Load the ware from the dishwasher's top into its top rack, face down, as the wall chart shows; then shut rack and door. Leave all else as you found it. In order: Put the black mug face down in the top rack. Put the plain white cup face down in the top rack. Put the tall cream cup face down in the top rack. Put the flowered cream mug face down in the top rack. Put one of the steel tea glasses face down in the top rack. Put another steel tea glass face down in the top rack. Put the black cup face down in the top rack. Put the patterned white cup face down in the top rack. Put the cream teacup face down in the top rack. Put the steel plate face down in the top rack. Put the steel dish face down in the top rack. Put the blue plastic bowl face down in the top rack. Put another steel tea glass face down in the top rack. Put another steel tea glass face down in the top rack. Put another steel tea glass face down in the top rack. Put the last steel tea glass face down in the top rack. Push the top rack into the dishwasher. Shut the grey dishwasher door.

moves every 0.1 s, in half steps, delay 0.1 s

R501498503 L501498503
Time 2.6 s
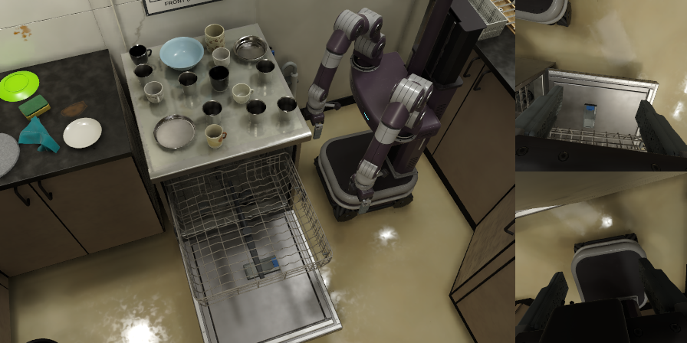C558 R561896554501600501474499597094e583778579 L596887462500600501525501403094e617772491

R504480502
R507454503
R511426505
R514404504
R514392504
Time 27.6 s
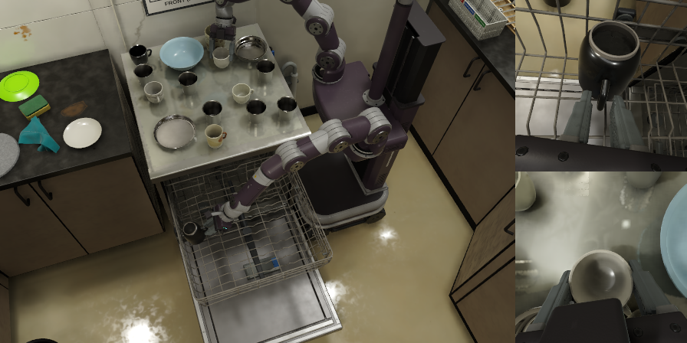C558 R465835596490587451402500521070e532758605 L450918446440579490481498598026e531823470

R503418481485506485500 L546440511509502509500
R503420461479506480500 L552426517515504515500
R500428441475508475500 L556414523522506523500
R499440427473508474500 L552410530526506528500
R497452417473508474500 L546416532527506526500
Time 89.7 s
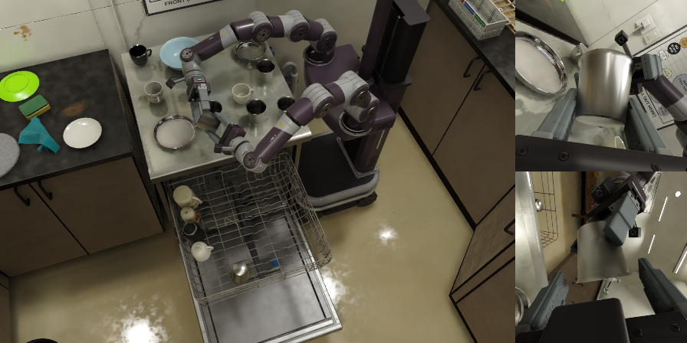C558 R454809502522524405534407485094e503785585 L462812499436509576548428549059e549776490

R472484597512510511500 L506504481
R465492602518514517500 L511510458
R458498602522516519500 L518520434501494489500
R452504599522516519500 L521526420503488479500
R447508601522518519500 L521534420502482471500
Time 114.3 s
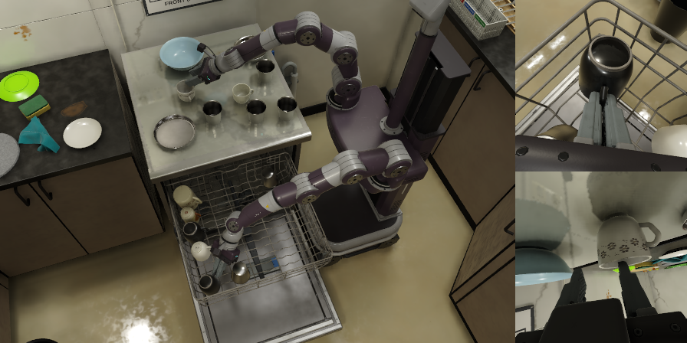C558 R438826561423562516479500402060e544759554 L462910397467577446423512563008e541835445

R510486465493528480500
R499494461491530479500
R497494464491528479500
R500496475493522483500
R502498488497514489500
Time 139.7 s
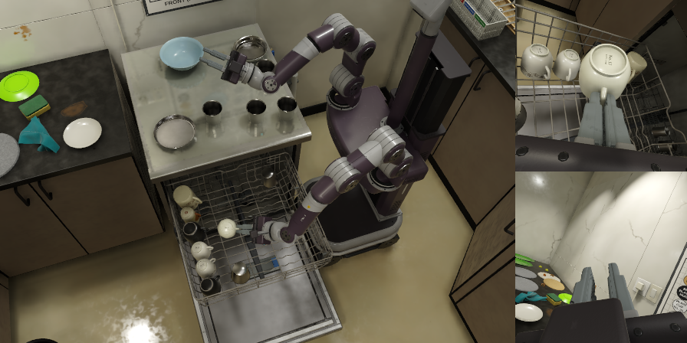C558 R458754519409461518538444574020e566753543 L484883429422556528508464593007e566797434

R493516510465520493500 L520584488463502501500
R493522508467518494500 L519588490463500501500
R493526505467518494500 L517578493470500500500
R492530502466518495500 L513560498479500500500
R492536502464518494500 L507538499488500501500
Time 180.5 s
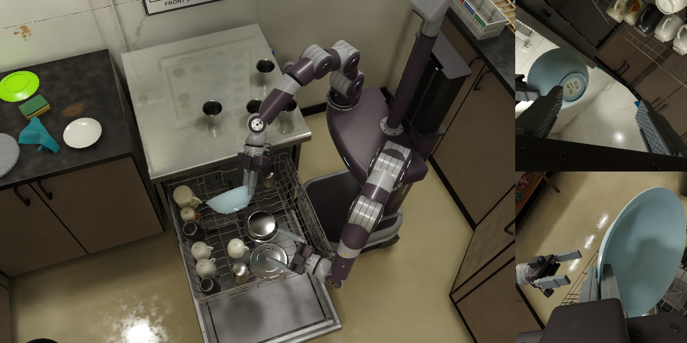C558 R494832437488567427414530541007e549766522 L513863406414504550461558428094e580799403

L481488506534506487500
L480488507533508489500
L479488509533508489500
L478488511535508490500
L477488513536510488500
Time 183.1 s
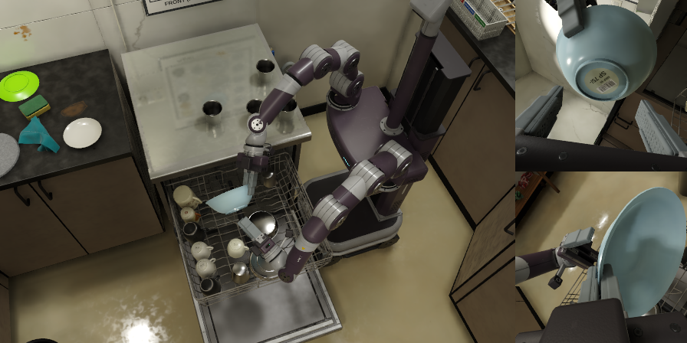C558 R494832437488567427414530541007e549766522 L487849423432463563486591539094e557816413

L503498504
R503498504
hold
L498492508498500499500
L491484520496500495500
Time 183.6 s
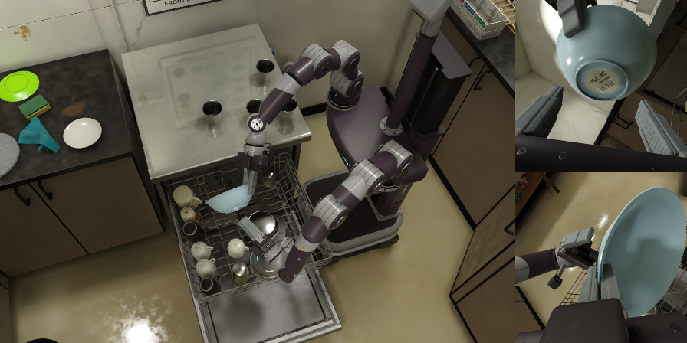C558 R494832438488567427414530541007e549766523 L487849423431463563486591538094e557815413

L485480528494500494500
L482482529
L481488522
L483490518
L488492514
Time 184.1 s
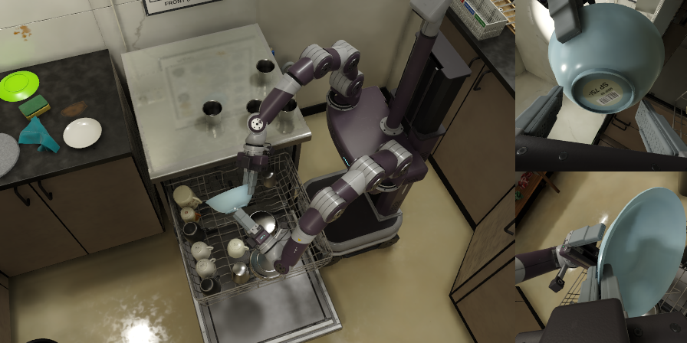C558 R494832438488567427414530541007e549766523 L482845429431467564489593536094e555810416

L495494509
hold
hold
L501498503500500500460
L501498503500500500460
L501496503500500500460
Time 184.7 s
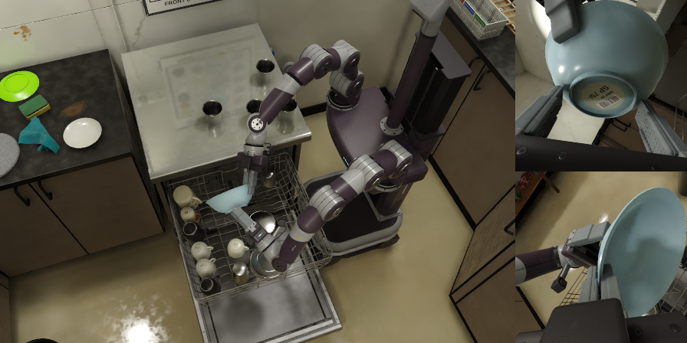C558 R494832438488567427414529541007e549766523 L481844430430467564489593536090e554809418

L503496504500500500490
L501496503500500500490
L501496503500500500490
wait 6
L500496504
hold
hold
hold
R502500501500498500525
hold
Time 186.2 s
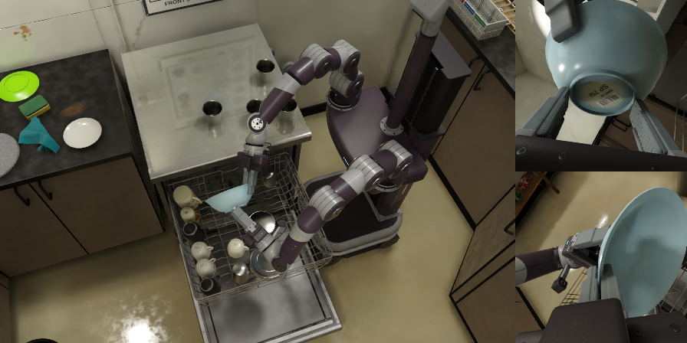C558 R494832438487567427414529542007e549766523 L481844430430466564488592536079e554810418

hold
hold
hold
hold
R503488511
R506474526
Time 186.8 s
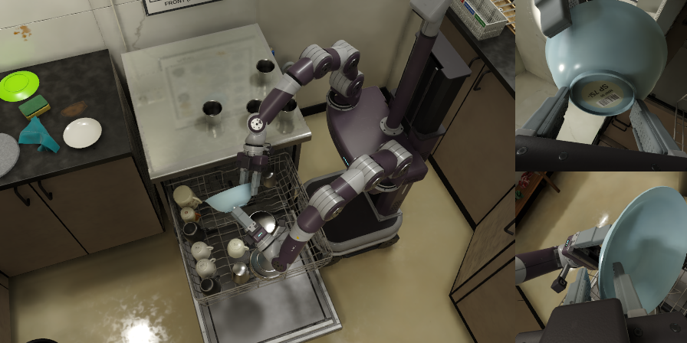C558 R494832438488567427414530541032e549766523 L481844430430467564489593536079e554809418

R510460544500502500500 L503496504
R511450559499506502500
R513446573497512501540 L501504494
R518450589496520498540 L498518478
R519460599496526498540 L496530470495502502500
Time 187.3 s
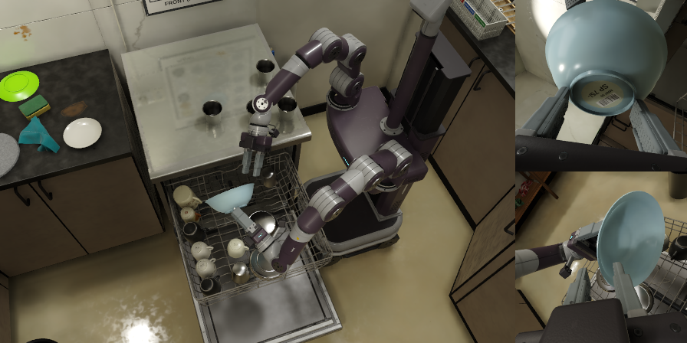C558 R496821452483565426416530546046e556758532 L481845429431467564489593536079e554810417

R522470605498528499532 L496536470484506505500
R523480608501528498500 L496536478475510509500
R524488611501526498500 L499534490471512512500
R523494613502526496500e558458540 L498532504469514511500e500530496
R523498613505524496500 L500530513468514512500
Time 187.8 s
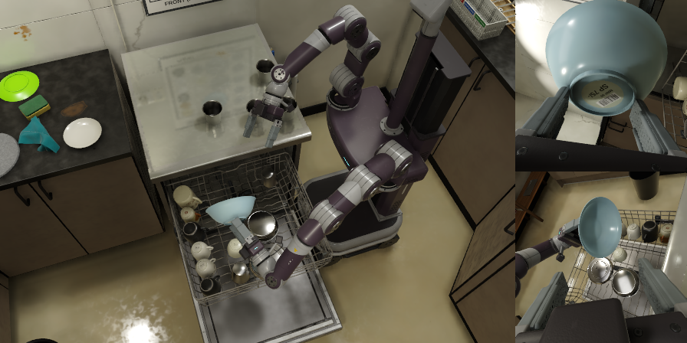C558 R502814481465564431430532565094e576750549 L479855423439476576485597519079e555825413

R520504611507524495500 L499528522468514512500
R520504613507522495500e555482521 L501522528468514512500e497512505
R520504613508522493500e549482511 L502520533467516511500
R518508614511522492500e548494503 L500522538467516511500
R517506616511522492500 L500518541468516512500
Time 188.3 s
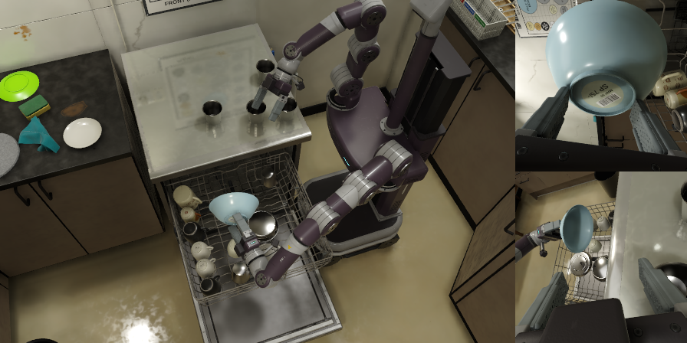C558 R506815510455569443447531579094e591743557 L479863430453496588475597491079e553831415

R518508619512520491500 L501518544468516512500
R517508616515520490500 L500518546467516510500
R514510617516520491500e510504490 L501518548467516510500e486470526
R514510617517520489500e502502488 L503518549467516511500e487466529
R515510620518518487500e497498489 L504518552467516511500e486460531
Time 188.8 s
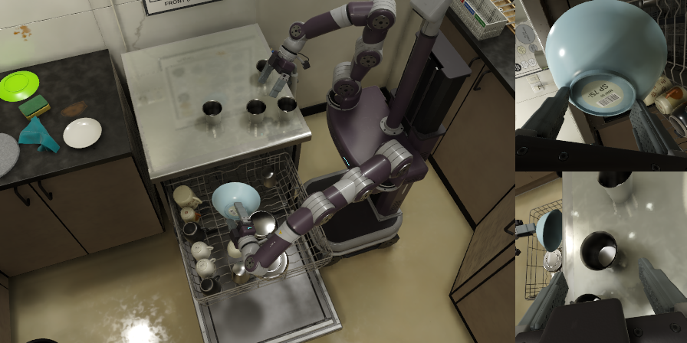C558 R510816540452577459463525590094e600744553 L479869442465519592463587468079e549824420

R515508620521518486500e479496489 L502516551467516510500e485458533
R513508623523520483500e486494497 L502518551467516510500e487458536
R510508617524520481500e468492505 L502518551467516511500e488458539
R511506606527518480500e477492508 L504518552467516511500e491460543
R508504582526516482500e475494512 L502518551467516511500e492464544
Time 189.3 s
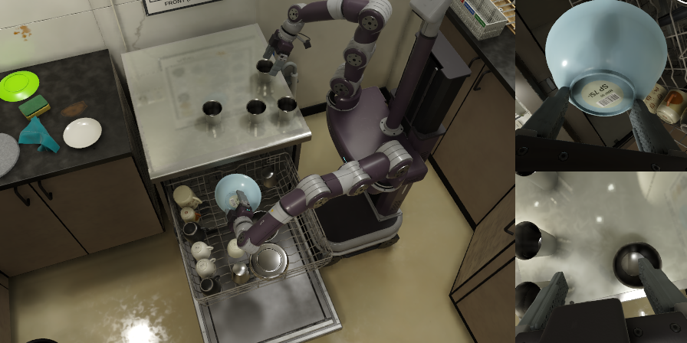C558 R513818571458589481481511597094e595743550 L479875456475544586449570450079e545813429

R507504549519512485500e487496507 L503520549467516511500e495468547
R503500524514508492500e492496507 L501520548467514510500e497470548
R502498508507504495500e498496504 L500520546467514510500e498474549
Re499498502 L500522546467516511500e500478550
R502500501e500500500 L501524544467516511500e502484551
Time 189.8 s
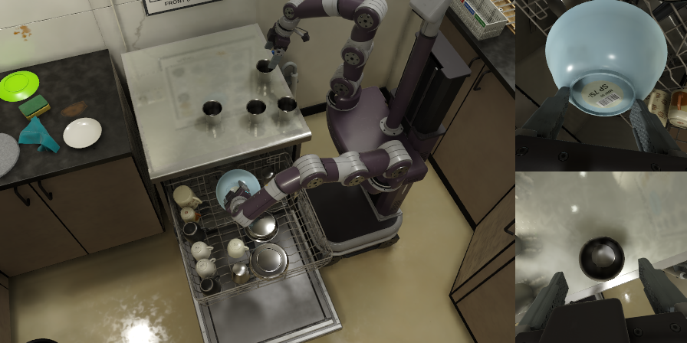C558 R514819580466594496489500599094e592742552 L478881469481567572435547440079e542802441

Re497496501 L500526541467514511500e504488552
Re497496501 L500528538467514511500e504492552
Re499498502 L499532536467514511500e504498552
L499534531467514511500
L499540527467514511500
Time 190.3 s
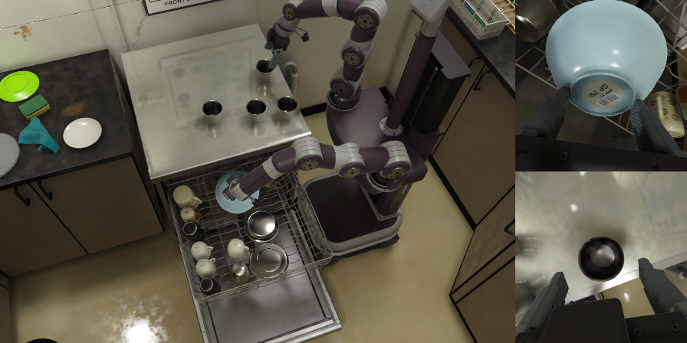C558 R513819580466594496489500599094e591743552 L478890480482584551423521439079e540797455

L499546522469514511500
R503498499 L499546515475512509500e490514535
Re496490503 L498540508483508507500e503532524
Re498500504 L500528504489504503500e506530515
Re500504500 Le511522506
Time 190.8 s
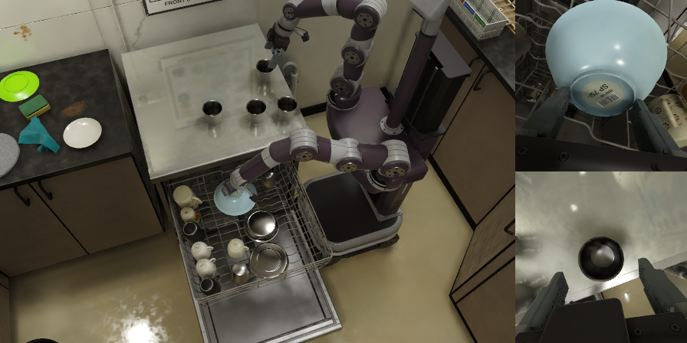C558 R513819580466594496489500599094e591742552 L477902484481593532416501445079e538800465

Re500500500 Le511510501
Re500500500 Le512510499
Re500500500 Le510510499
Re500498500 Le512510499
Re499500502 Le512510499
R504498497e499500502 Le512510499
R505498496e500500500 Le512510499
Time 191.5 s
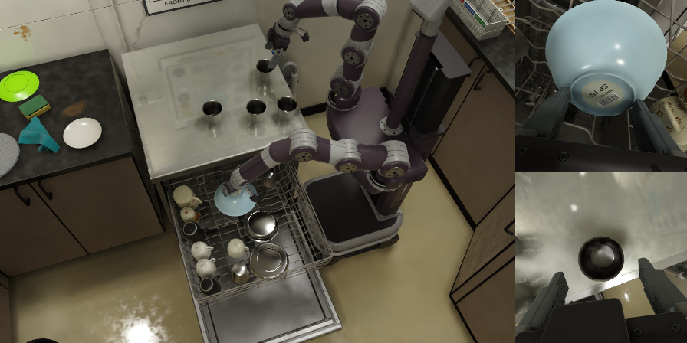C558 R513819580466594496489500599094e591742552 L477903485481593531416501445079e538802465

Re501500498 Le512510499
Re500500500 Le512510499
Re500500500 Le512510499
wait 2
R496518500 L498512499501500503500
R489538499 L496526500
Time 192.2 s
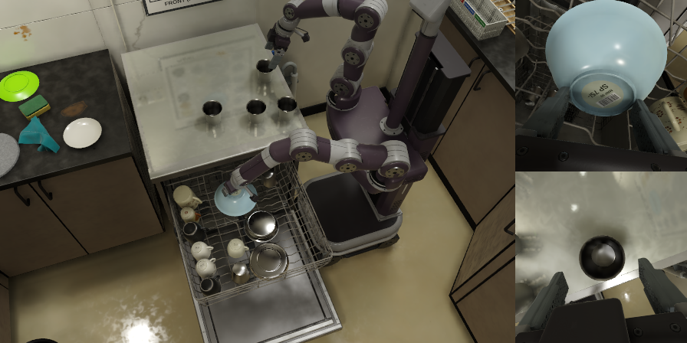C558 R514819580466594496489500599094e592742552 L477903485480593531416500445079e538802466

R485548499 L496530503
R487546500 L498524504
R491540500 L501520503
R491532500 L502516501
R494526499
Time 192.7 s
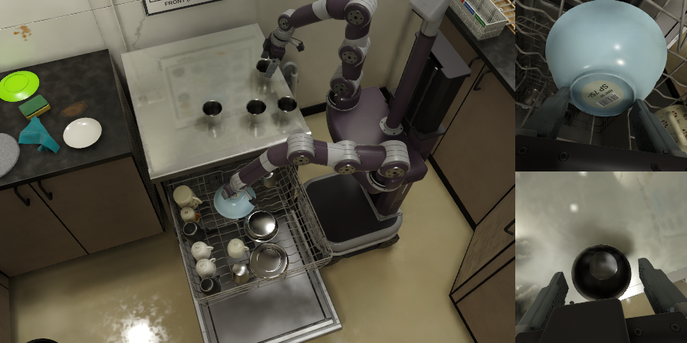C558 R510832580466594496489500599094e584742556 L476910485480593531416500445079e537808466

R496522498 L504502500
R498512499
hold
hold
R503498499500500500460 L503502499500500500513
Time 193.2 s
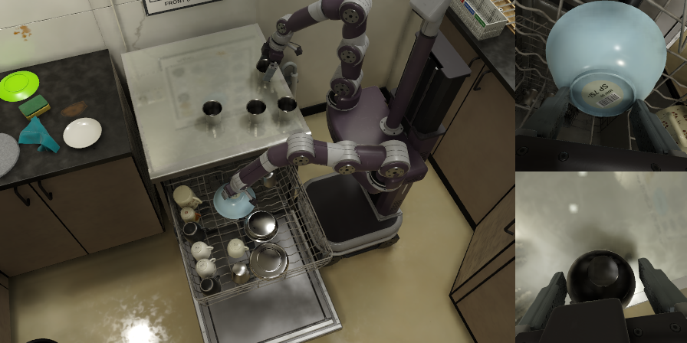C558 R508836580466594496489500599094e580742558 L476911485479593531416499445079e537808466

R503498499500500500460
R503498499500500500460
R503498499499500502490
R503498499501500503490
R501498498502500501490
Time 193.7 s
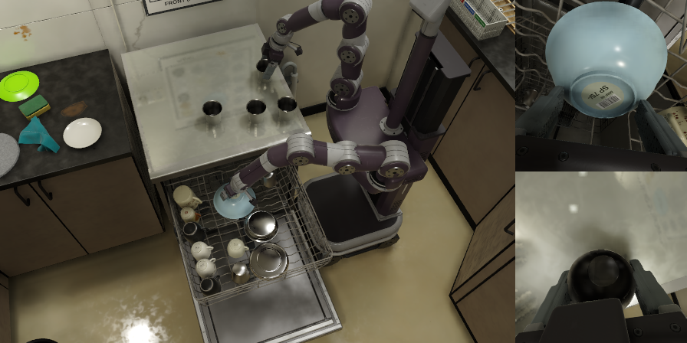C558 R509836580466594496489500599073e580742558 L476911485479593531416499445092e536809466

R501498498 L503494499
L507478492
R503494499 L510458485
R503476499 L513440480504502505500
R501456498 L515428476509506512490
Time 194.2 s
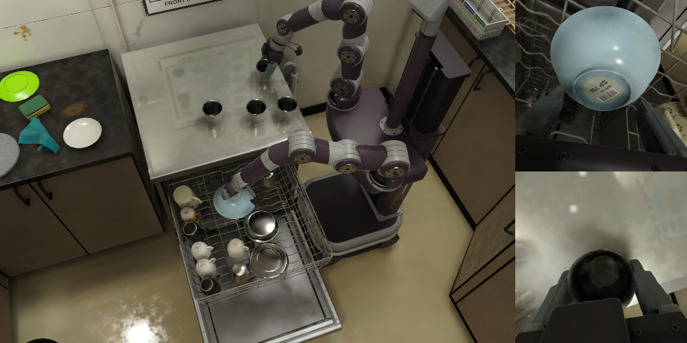C558 R508835580466594496489500599073e581742558 L477905483478592531416499445092e537804465

R499434493495502502500 L518414471513508518500
R492418482490502506500 L519404465515510522500
R478420461484504509500 L522400460516512525500
R462428436477504513500 L523400458518512526500
R452446417474504511500 L523400458519512528500
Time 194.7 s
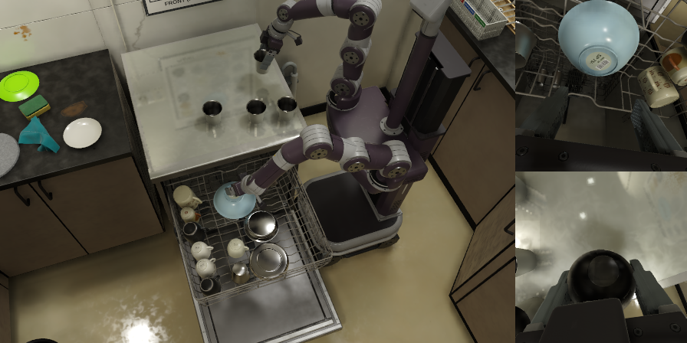C558 R505817574461592490492508599073e587742555 L482882474464582544413488452082e546784456

R450462407474504511500 L523402458519514528500
R453476402474504511500 L521404457519514528500
R458486397473502508500 L523402458521514529500
R460492394474502506500 L522404460521514529500
R462496393475502505500 L521406461521514529500
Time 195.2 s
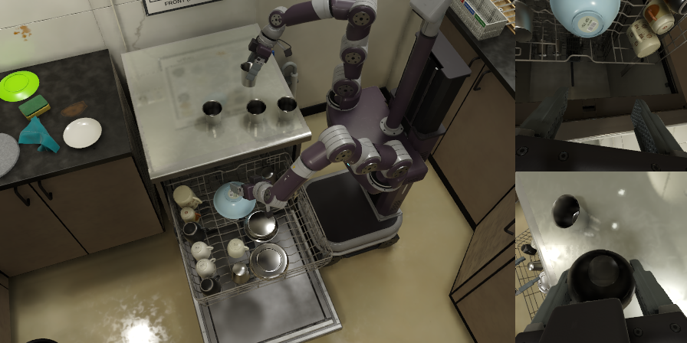C558 R492810548455584471494529595073e585742555 L488856463450562561414472458082e559770445

R468500392473502504500 L519408465521514529500
R472502392473502504500 L516412470521514529500
R477502392474502502500 L515416476520514531500
R479504391473502499500 L511418483521514532500
R482506390473502499500 L507422492521514532500
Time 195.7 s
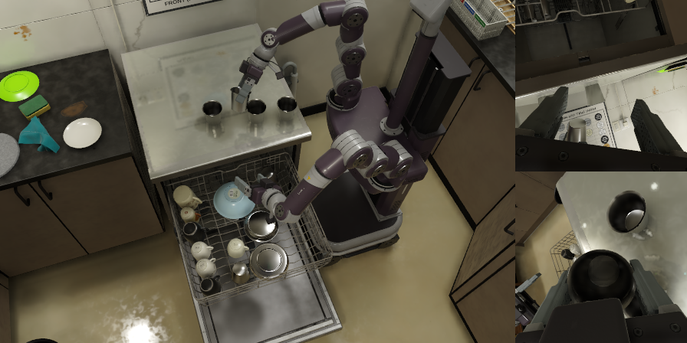C558 R484811520452576455496549587073e577743554 L492833455445536575419455462082e567766437

R484508391471500498500 L499428502522514530500
R490508392471500495500 L490440522521514529500
R495508392469500495500 L482452538519512528500
R500506395467500494500 L478468545514510524500
R504506409468498492500 L481482540510506515500
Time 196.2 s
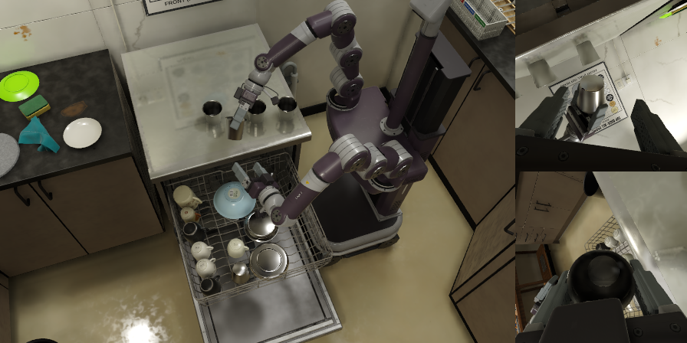C558 R481813490455564438500569572073e567745549 L490818459448509585428441463082e566768435

R506504439474498493500 L490492527507502508500
R504500468480498496500
R504496488488500498500
L502498501
hold
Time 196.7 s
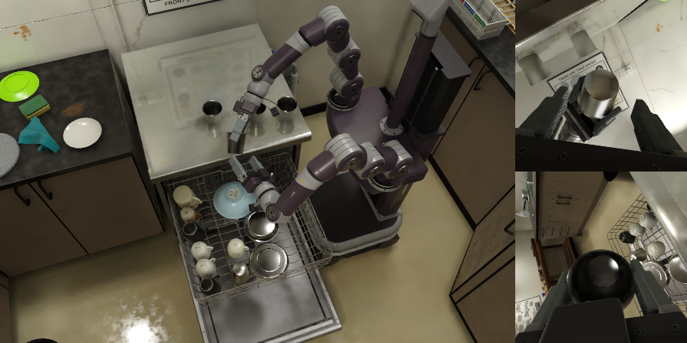C558 R482814479459555427504581559073e561747545 L488816464450503586431439462082e563770437

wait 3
R501498503
L501498498
hold
L502500501
hold
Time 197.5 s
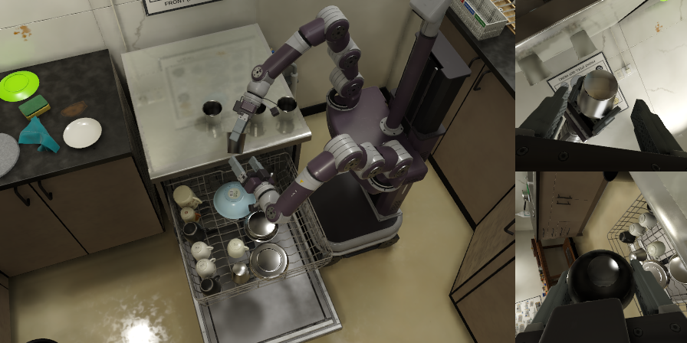C558 R482814479459555427504581559073e561747545 L487816463450503586431439461082e562770437

hold
L495498518498500499500
L488498535
L483498543
L481500544
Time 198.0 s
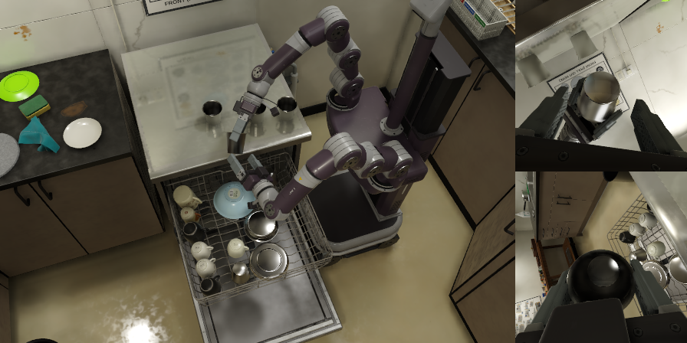C558 R482814479459555427504581559073e561747545 L486816467450503586431439462082e562770439

L483500536
L487500527
L490498522
L492498519
L496500512
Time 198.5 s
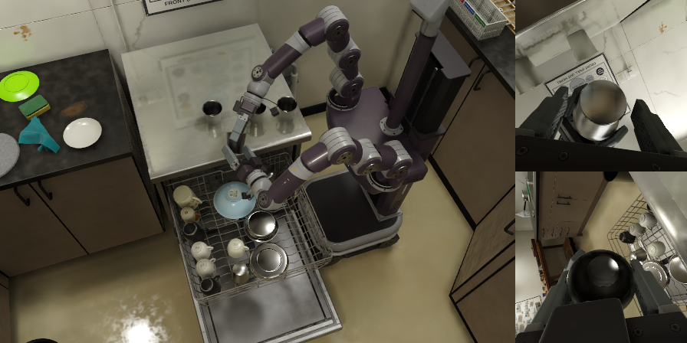C558 R482814479459555427504581559073e561747545 L481817476450503586431439462082e559770443

hold
R502498501 L502498501
L502496501500500500460
L502496501500500500460
L502498501500500500460
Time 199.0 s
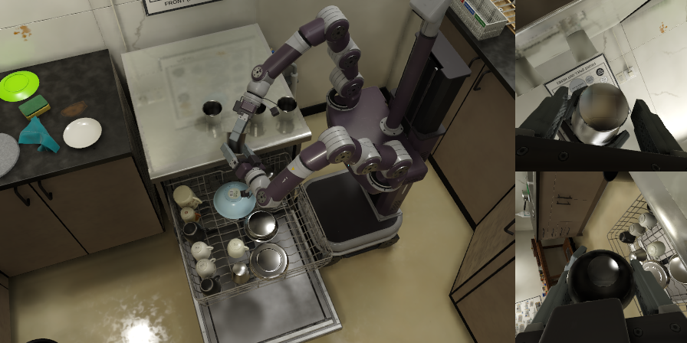C558 R482814479459555427504581559073e561747545 L481817477450503586431439462077e559770444

L502498501500500500490
L502498501500500500490
L502498501500500500490
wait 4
R502498501500500500521
hold
hold
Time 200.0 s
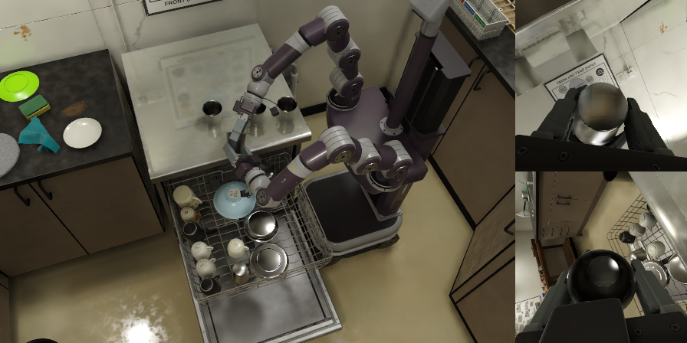C558 R482814479459555427504581559091e561747545 L480817477450504586430439462059e559770444

hold
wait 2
R509492509
R518480526
R524468545504500502500
R529462559510498503500
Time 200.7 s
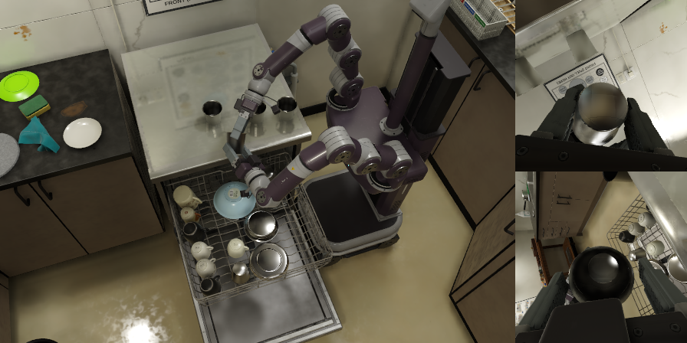C558 R483812481459555427504581559094e563746546 L480817477450504586430439462059e559770444

R523468567518498505500 L498506492
R506486569529500509500 L488518475
R489504567536500508500 L482530463495502504500
R479514564538500509500 L482536458490506515500
R472522564539500512500 L489540462483512523500
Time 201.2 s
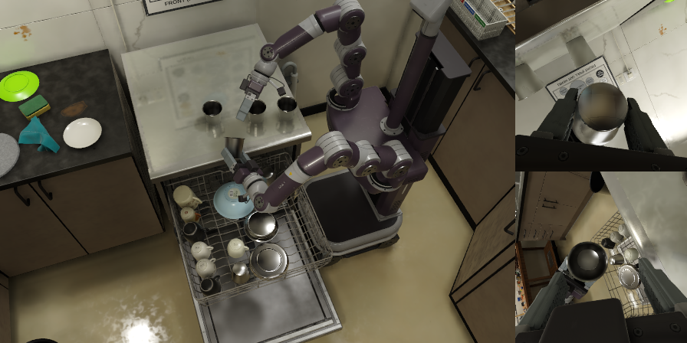C558 R486807498456565438498568573094e574743552 L478821473451504587431438464059e556775441

R468524562537500511500 L497540471480514528500
R467528562537500511500 L506540481479514530500
R464530558539500512500 L513540489479514530500
R463528555539500512500 L521540495480514528500
R463528555537500511500 L525538500480516528500
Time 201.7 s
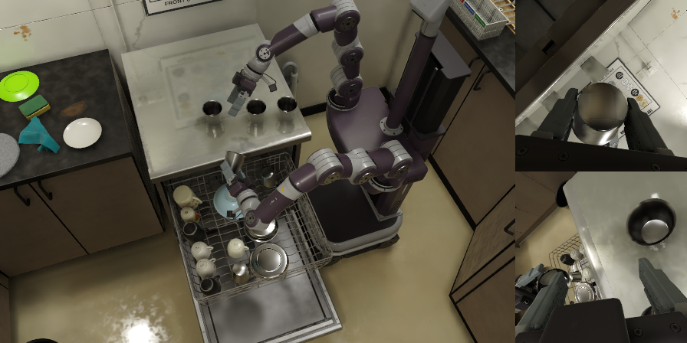C558 R477814514449577462491540591094e570744551 L478832465460509591446418485059e551786435

R467526553537502511500 L527538505478516529500
R471524546537502511500 L529538509478516529500
R479516534533500511500 L533538511479516530500
R489508521525500509500 L535538512480516528500
R494502511515500506500 L537538516479516527500
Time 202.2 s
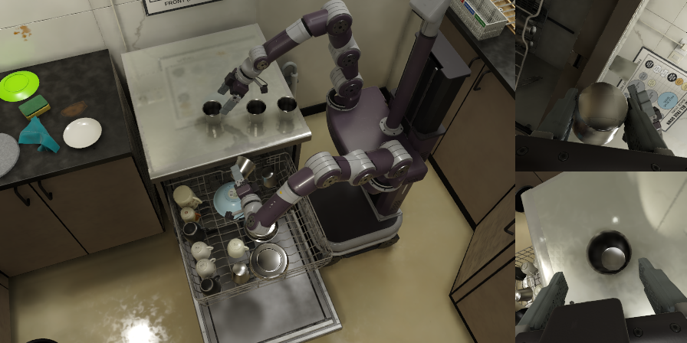C558 R469821526441580487489508599094e564746550 L484843467469519593469405509059e550788434

L539536516479516527500
R501498503502500501500 L540538519479516530500
R502498501 L540540519479516530500
L540540519478516529500
L541540520479516527500
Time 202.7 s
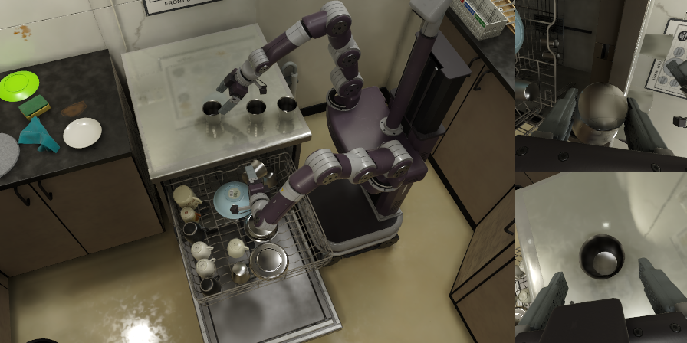C558 R468821527439579492489501599094e564746549 L494854471476530592498405530059e550786436

L542540523479516527500
L540540522479516530500
L540542522479516530500
L539542521479516527500
L536542522479516527500
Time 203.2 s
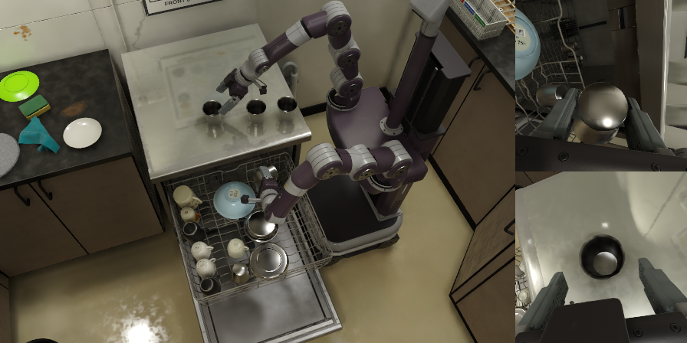C558 R468821527439579492488501599094e564746549 L505866477479543588528416547059e551783439

L536544522478516529500
L534546521479516530500
L533546518480516528500
L532548517479514527500
L529550518478514529500
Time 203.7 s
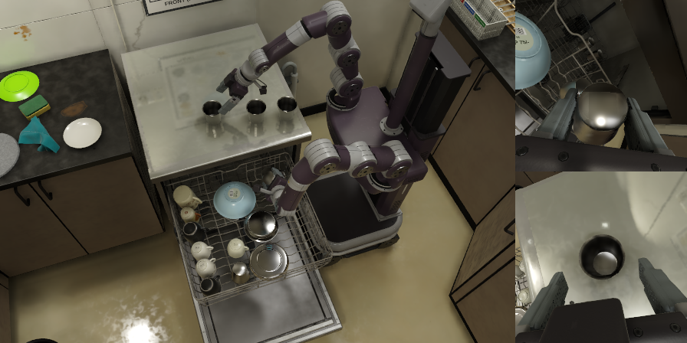C558 R468821527439579492488501599094e563746549 L514878483479554581555438556059e549783442

L525552516479516530500
Re498498499 L520556513479516530500e490530515
Re498498499 L516562509479514530500e488538514
Re498500499 L512566507480514528500e486544513
Re498500499 L505560503482512524500e485546510
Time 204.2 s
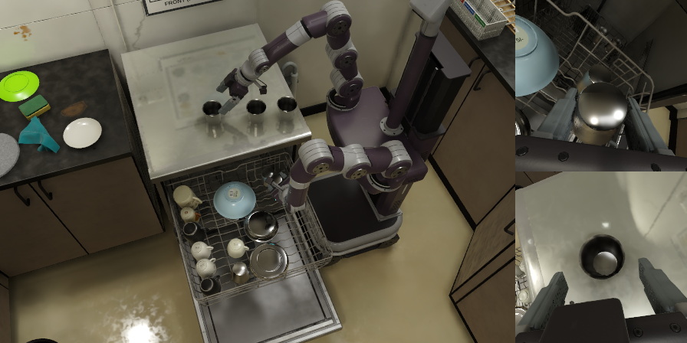C558 R468821527439579492488501599094e563746549 L520894486474564572575467557059e545790446

Re498500499 L502552501489508517500e489544508
Re498500499 L498534499493502508500e495532504
Re498500499 Le501514503
L500500500499500502500
hold
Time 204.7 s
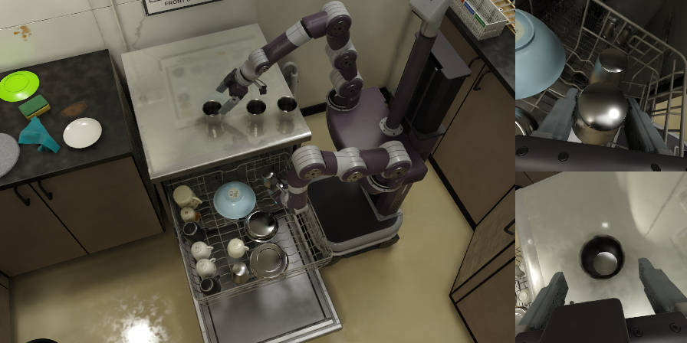C558 R468821527439579492488501599094e564746549 L520906487470567568582482554059e541799447

hold
hold
hold
L501498498
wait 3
R504494502502494496500
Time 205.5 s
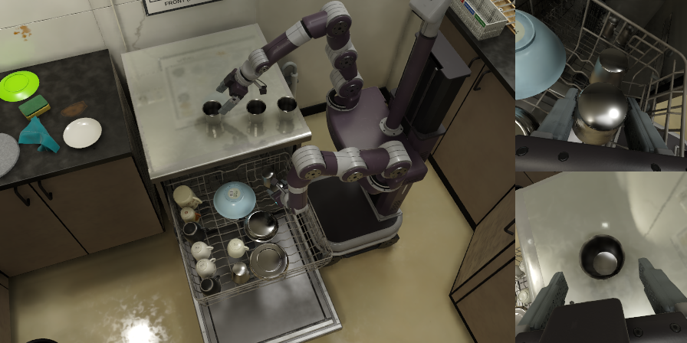C558 R468821527439579492488501599094e564746549 L520906486470567568582482554059e541799447

R503492504503488490500
R497494505505482487500
R492496507504478484500
R493496505503480486500
R498498504503486490500
